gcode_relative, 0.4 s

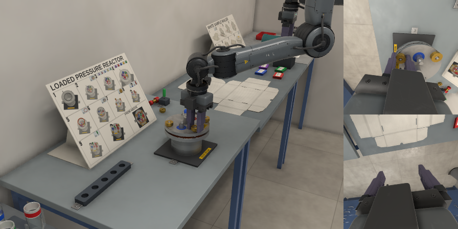R 199 -270 1099, 0 0 -100, 0 -100 0, 94. L 319 444 945, 0 0 -100, 99 -16 0, 26. Base. Camera -114 1453 1510, 41 -80 -43, -89 -46 1

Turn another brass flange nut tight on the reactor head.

T2 G91 G1 X-0.5 Y0.7 Z-0.2 A-0.2 B0.0 C-50.7 S0.3
